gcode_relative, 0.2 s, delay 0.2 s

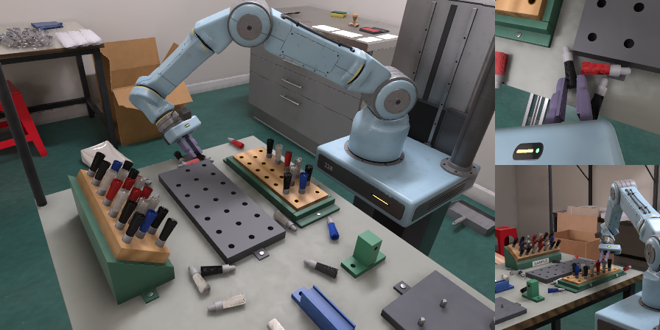R 522 -228 819, -30 67 -68, 91 41 0, 15. Base. Camera 879 525 1307, -49 -69 -53, -82 56 3

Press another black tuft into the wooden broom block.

G91 G1 X-10.1 Y21.1 Z31.6 A-5.5 B-1.6 C-1.4 S0.0
